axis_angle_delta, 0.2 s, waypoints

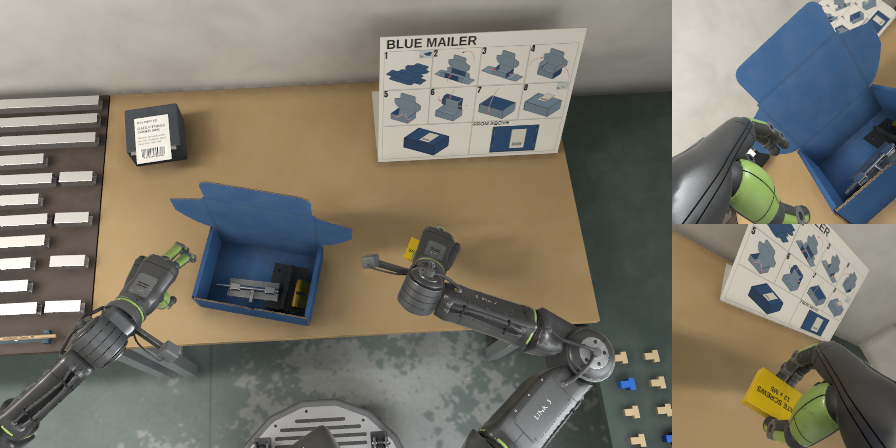R 478 -242 103, 12 -6 -99, 89 -44 13, 40, tips 15 18 124, 23 73 126, 6 74 125, -10 42 56, -22 42 51. L 427 234 186, 28 -13 -95, -86 40 -31, 70, tips 15 -4 124, 24 -89 126, 6 -89 126, -10 -40 66, -21 -40 59. Base. Camera 108 -43 1290, 35 -2 -94, -5 -100 0

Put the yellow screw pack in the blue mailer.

right position: -3.3 3.8 0.7; rotation: 0.10 0.41 0.91 6.1; gripper: 2.6; thumb: 0.1 1.1 -0.2; index: -0.1 -0.6 -0.1; middle: 0.0 -0.5 -0.1; ring: 0.0 0.0 0.0; little: 0.1 -0.1 0.1
left position: 0.0 0.0 0.0; thumb: 0.0 0.0 0.0; index: 0.0 -0.1 0.0; middle: 0.0 0.0 0.0; ring: 0.0 0.0 -0.1; little: 0.0 0.0 0.0
base: 0.0 0.0 0.0
